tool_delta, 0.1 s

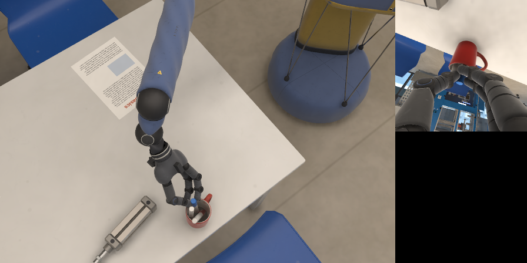R 17 1288 327, 43 75 -51, 59 19 78, 1, tips 0 -14 176, 15 1 175, -15 17 179. Camera 1421, 3 92 39, 100 -3 0

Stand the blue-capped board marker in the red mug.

R499500499500500500503t500498500i500503500m500502500
